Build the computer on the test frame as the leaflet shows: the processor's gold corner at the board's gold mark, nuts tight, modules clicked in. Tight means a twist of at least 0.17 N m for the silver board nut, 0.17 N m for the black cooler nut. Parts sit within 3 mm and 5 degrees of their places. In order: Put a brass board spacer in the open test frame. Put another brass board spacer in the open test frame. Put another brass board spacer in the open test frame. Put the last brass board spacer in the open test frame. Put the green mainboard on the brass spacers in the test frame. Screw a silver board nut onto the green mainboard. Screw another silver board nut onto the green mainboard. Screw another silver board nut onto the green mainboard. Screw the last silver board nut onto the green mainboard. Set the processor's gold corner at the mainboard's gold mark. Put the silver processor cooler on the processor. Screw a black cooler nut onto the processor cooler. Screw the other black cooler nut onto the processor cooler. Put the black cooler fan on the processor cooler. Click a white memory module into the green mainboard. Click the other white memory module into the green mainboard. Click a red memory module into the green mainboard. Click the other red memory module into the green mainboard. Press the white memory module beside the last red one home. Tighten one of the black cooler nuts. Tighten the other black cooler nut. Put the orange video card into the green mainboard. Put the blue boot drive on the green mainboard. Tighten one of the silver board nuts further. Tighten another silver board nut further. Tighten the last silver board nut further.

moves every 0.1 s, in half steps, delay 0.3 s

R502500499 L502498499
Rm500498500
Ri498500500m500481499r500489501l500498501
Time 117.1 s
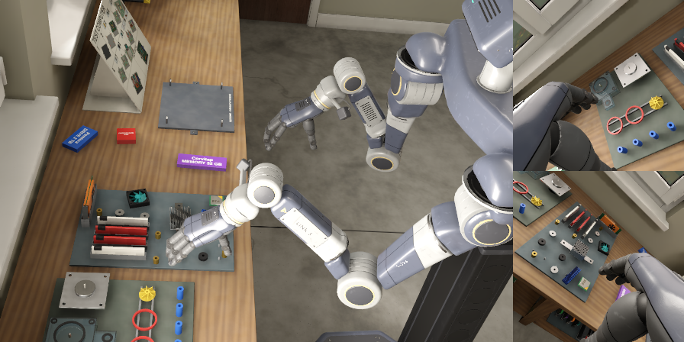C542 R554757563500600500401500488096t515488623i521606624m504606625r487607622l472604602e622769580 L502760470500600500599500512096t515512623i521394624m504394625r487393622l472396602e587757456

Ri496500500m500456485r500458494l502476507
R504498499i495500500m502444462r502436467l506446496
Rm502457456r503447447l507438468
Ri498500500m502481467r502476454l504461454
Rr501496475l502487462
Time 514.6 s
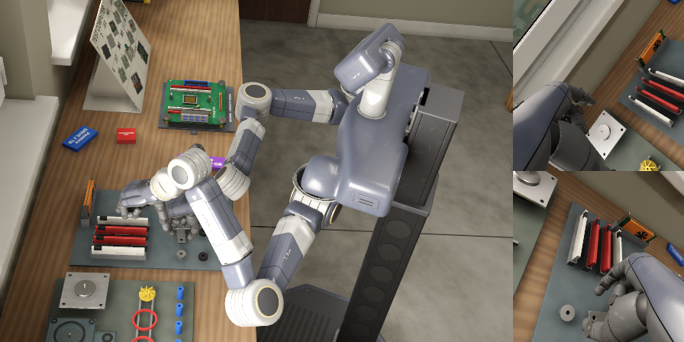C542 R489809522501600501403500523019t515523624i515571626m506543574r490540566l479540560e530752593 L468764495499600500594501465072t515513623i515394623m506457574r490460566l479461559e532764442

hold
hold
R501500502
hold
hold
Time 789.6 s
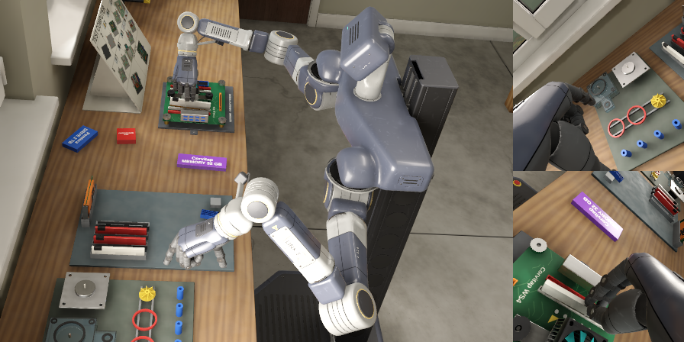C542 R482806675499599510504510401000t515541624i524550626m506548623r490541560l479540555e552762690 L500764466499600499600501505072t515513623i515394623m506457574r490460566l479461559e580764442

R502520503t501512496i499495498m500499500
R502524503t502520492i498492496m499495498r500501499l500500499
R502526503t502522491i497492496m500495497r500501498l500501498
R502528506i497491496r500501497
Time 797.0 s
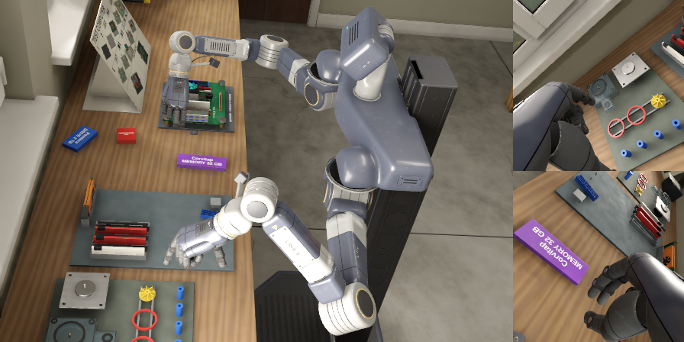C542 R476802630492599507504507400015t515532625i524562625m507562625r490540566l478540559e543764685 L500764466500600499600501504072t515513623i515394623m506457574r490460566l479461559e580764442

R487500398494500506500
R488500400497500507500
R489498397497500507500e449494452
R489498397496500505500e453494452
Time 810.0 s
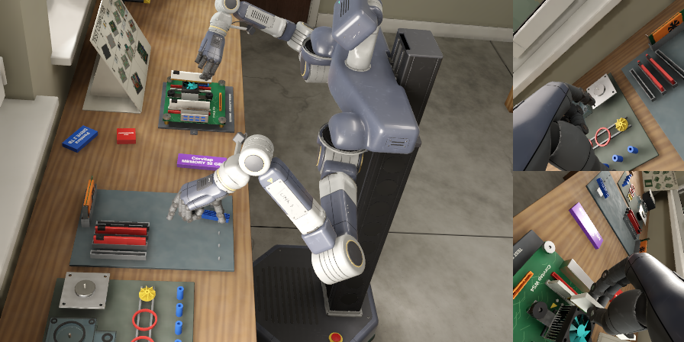C542 R493790692465594498504500400002t514539625i523555625m506556625r490543556l478541551e574771734 L498764505500600499600500505072t515513623i515394623m506457574r490460566l479461559e578764483

hold
hold
hold
hold
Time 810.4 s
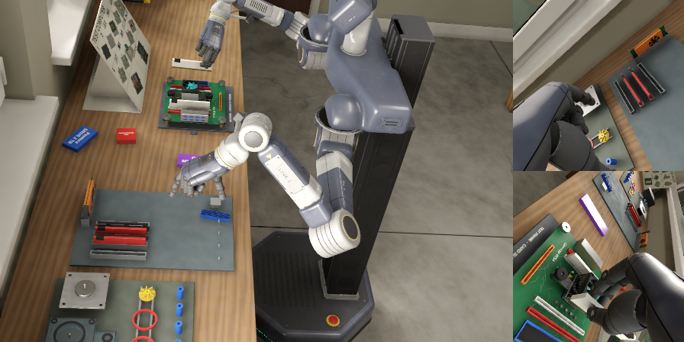C542 R492791704465594498504500400002t514539625i523555625m506556625r490543556l478541551e573771744 L497764517500600499600500505072t515513623i515394623m506457574r490460566l479461559e578764493

hold
Rt503519492
hold
hold
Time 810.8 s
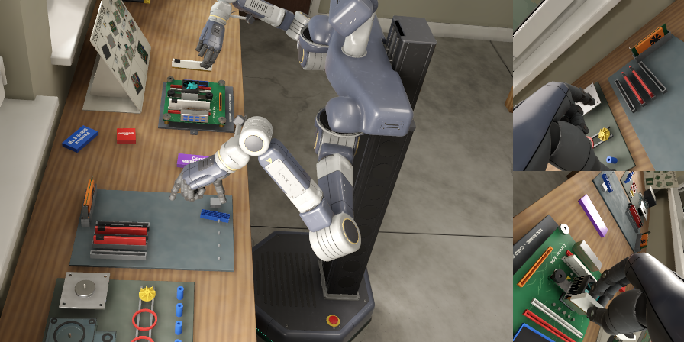C542 R492790703465594499504500400002t514539625i523555625m506556625r490543556l478541551e573771744 L498764516499600500600501505072t515513623i515394623m506457574r490460566l479461559e578764492

hold
hold
hold
hold
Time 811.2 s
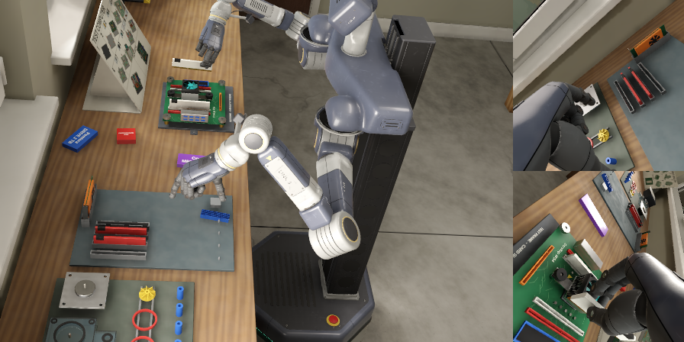C542 R492790703465594499504500400002t514539624i523555625m506556625r490543556l478541551e573771744 L498764516499600499600501505072t515513623i515394623m506457574r490460566l479461559e578764493

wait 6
Rt502519493i498489495
hold
hold
hold
hold
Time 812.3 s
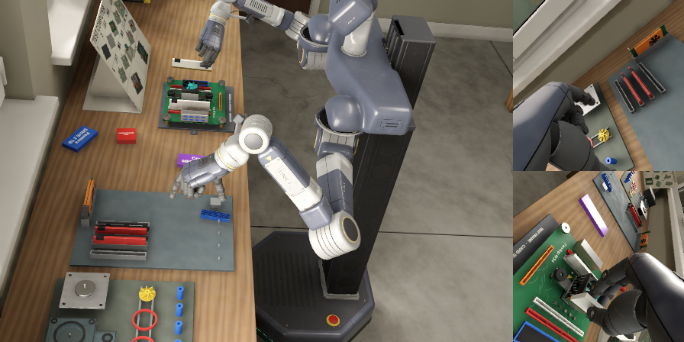C542 R492790703465594499504500400002t514538624i524554625m506556625r490543556l478541551e573771744 L498764516500600499600501505072t515513623i515394623m506457574r490460566l479461559e578764493

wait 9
R503478501
R503458501
R502454499
R502468499
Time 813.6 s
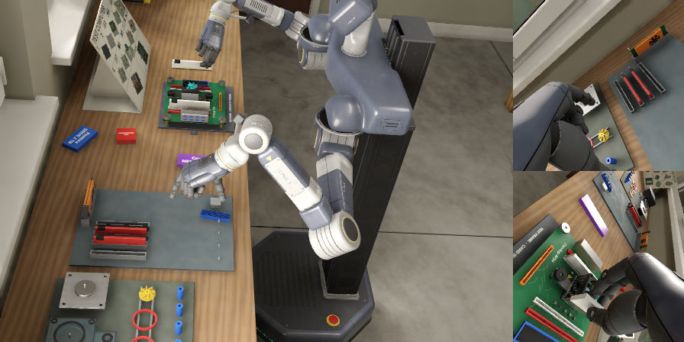C542 R492790703465594499504500400002t514538625i524554625m506556625r490543556l478541551e573770744 L498764516500600499600501505072t515513623i515394623m506457574r490460566l479461559e578764493

R501516502e504506499
R501566502t504520493e517534493
R501586502e518548488
R502582503e516544487
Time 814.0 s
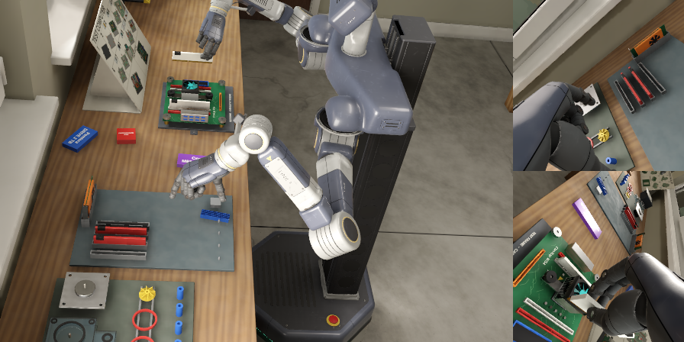C542 R492782703465594499504500400002t514538625i524554625m506556625r490543556l478541551e572768745 L498764516499600499600501505072t515513623i515394623m506457574r490460566l479461559e578764493

R501566502
R502548499
R502526499
R503508501
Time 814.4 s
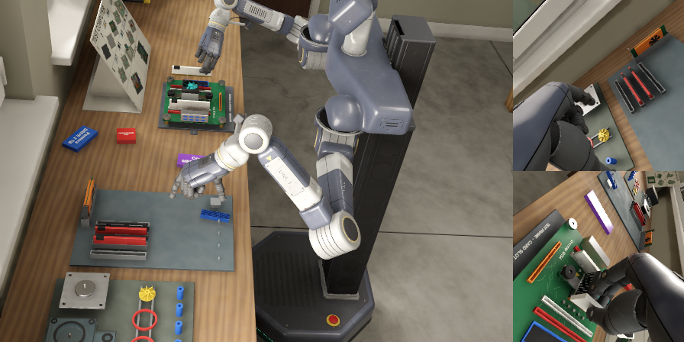C542 R492801704465594498504500400002t515538625i524554625m506556625r490543556l478541551e576777742 L498764516500600499600501505072t515513623i515394623m506457574r490460566l479461559e578764493

hold
hold
hold
hold
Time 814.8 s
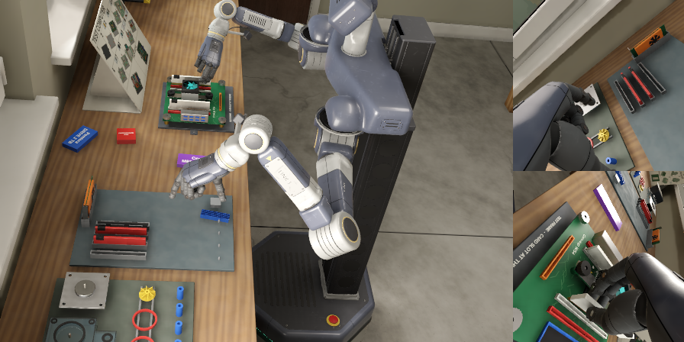C542 R492806704465594499504500400002t515538625i524554625m506556625r490543556l478541551e576780741 L498764516499600499600501505072t515513623i515394623m506457574r490460566l479461559e578764493

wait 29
R502502499500502500500
R499506498499504503500
R499508498499504503500
R499508498498504501500
R499510498498504501500t503521492i497490496m500492496
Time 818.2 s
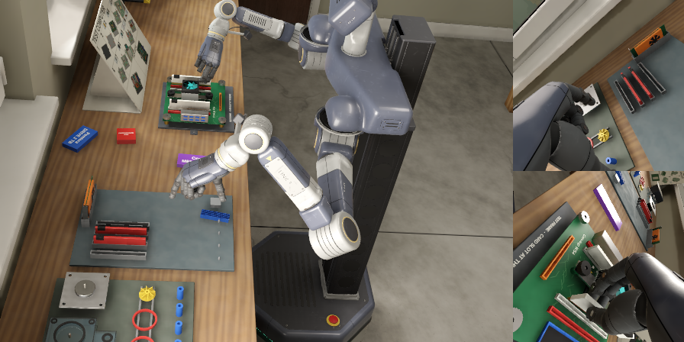C542 R492806703465594499503500400002t515538625i524554625m506556625r490543556l478541551e577780741 L498764516500600499600501505072t515513623i515394623m506457574r490460566l479461559e578764493

R499512498499504503500
R499512498
R500510500
R500510500
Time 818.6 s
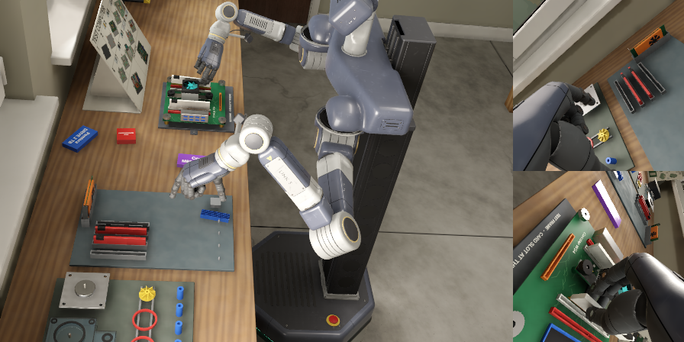C542 R492808703464593499501499400002t515538625i523555625m506555625r490543556l478541551e578783740 L498764516499600499600501505072t515513623i515394623m506457574r490460566l479461559e578764493

R500508500
R502506499
hold
R503502498
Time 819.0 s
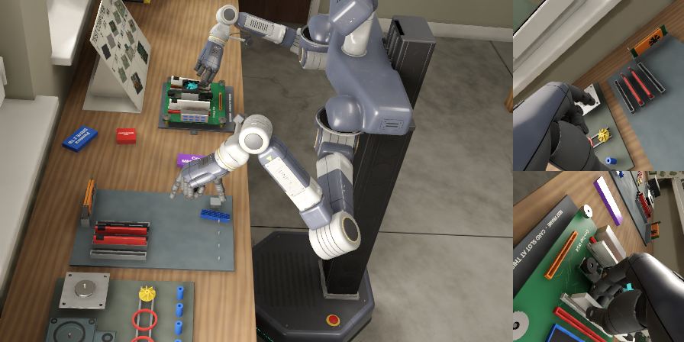C542 R491810703463593499500499400002t515538625i523555625m506555625r490543556l478541551e579784739 L498764516499600499600501505072t515513623i515394623m506457574r490460566l479461559e578764493

R504502499
hold
hold
Rt502521492i499491497
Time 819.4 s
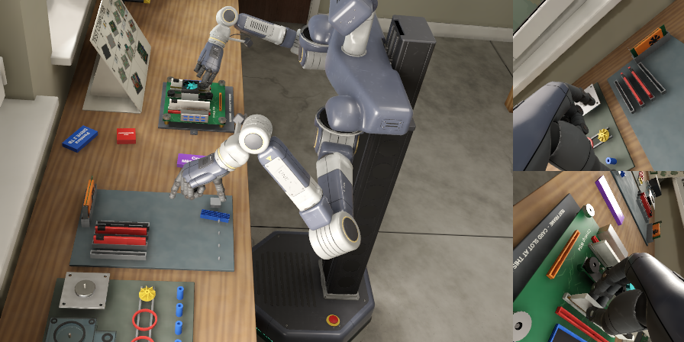C542 R492811703463593499500499400002t515538625i523555625m506555625r490543556l478541551e579784739 L498764516500600499600501505072t515513623i515394623m506457574r490460566l479461559e578764493

hold
hold
hold
Rt501519493m500493497
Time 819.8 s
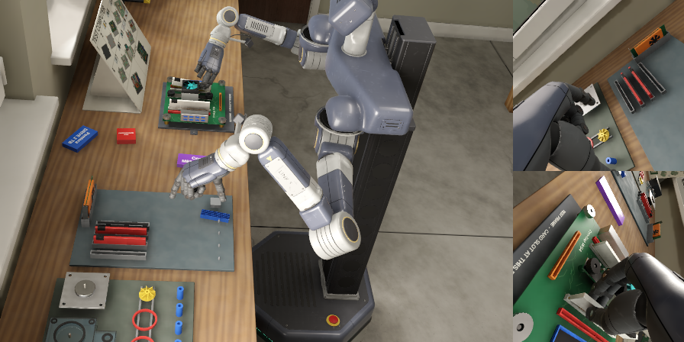C542 R492811703463593499500499400002t515538625i524555625m506555625r490543556l478541551e579784739 L498764516499600499600501505072t515513623i515394623m506457574r490460566l479461559e578764493

Rt500509498i499496499m500497499
Rt500499500i500501500m500501500
Rt500498500i500502500m499502500
Rt500497500i500503500m500503500
Rt500497500i500504500m500504500
Rt500496500i500504500m500504500r500499502l500499502
Rt500497499r500498506l500499503
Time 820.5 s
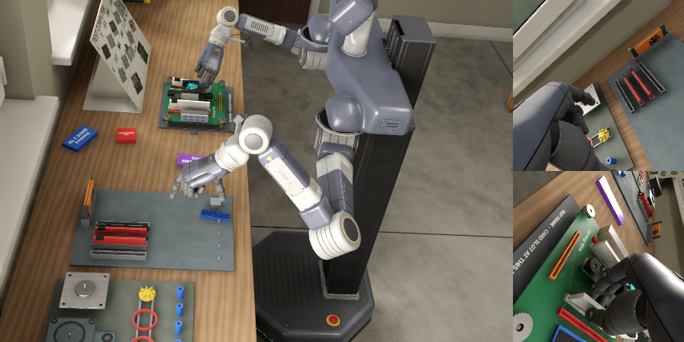C542 R492811703463593499500499400006t515536625i524557626m506558625r490543556l478541551e579784739 L498764516500600499600501505072t515513623i515394623m506457574r490460566l479461559e578764493

Rt500499499r500499504
Rr500497504l501499505
Rr500498504
Rl501499504
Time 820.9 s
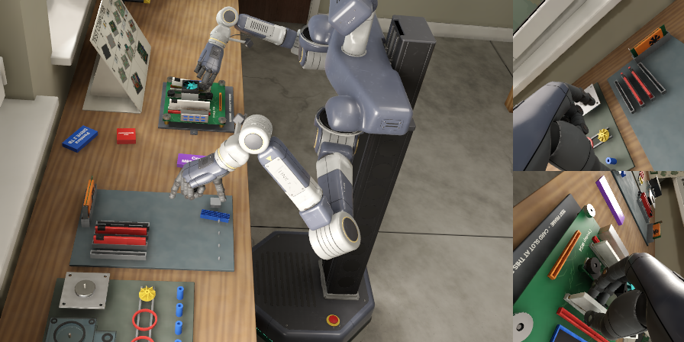C542 R492811703463593499500499400013t515532625i524561626m506561625r490541560l478540554e579784739 L498764516499600499600501505072t515513623i515394623m506457574r490460566l479461559e578764493

hold
Rr500500502l500500502
Rl500500501
Rr500501501
Rr500501501
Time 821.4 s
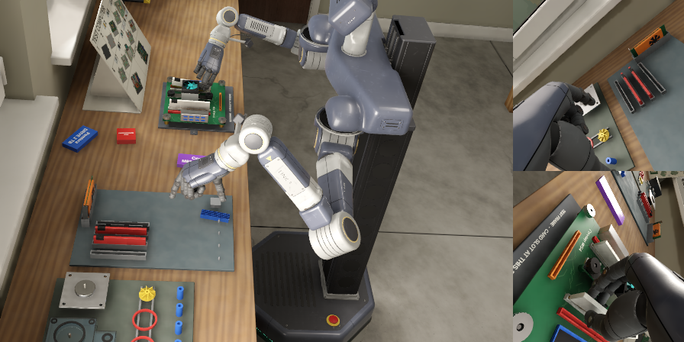C542 R492811703463593499500499400013t515533624i524561626m506561625r490540565l479539559e579784739 L498764516499600499600501505072t515513623i515394623m506457574r490460566l479461559e578764493

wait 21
R502496499
R502486499499500498500
R500476500495500496500e491482508
R498472504491498489500
R493472504485494481500
